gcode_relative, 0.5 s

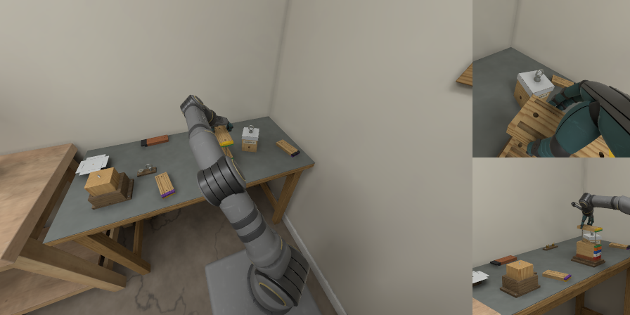R 618 -7 215, 37 -1 -93, -2 -100 1, 52, tips 13 8 105, 18 72 105, 4 73 105. Base. Camera 17 131 631, 68 -24 -69, -34 -94 0

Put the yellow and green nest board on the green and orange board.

G91 G1 X-0.2 Y0.0 Z-7.2 A0.0 B0.0 C0.0 S36.8
